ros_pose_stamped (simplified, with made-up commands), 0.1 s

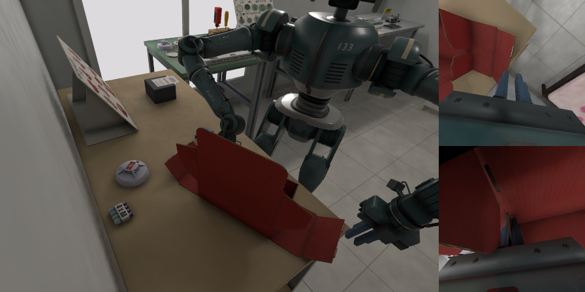R 547 -125 22, 53 -2 -85, 5 100 0, 2. L 506 291 87, 5 -31 -95, 0 95 -31, 15. Base. Camera 964 146 620, -65 -38 -66, -56 83 8
right_pose: {position: {x: 0.5469, y: -0.1248, z: 0.0216}, orientation: {x: 0.024, y: 0.960, z: -0.006, w: 0.278}}
right_gripper: {position: 0.0023}
left_pose: {position: {x: 0.5058, y: 0.2913, z: 0.0867}, orientation: {x: -0.006, y: 0.987, z: -0.157, w: 0.026}}
left_gripper: {position: 0.0151}
base: {forward: 0.0000, left: 0.0000, turn_left: 0.000}

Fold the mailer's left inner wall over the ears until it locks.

right_pose: {position: {x: 0.5477, y: -0.1261, z: 0.0169}, orientation: {x: 0.027, y: 0.959, z: -0.004, w: 0.282}}
right_gripper: {position: 0.0001}
left_pose: {position: {x: 0.5083, y: 0.2970, z: 0.0546}, orientation: {x: -0.011, y: 0.984, z: -0.177, w: 0.002}}
base: {forward: 0.0000, left: -0.0001, turn_left: 0.000}
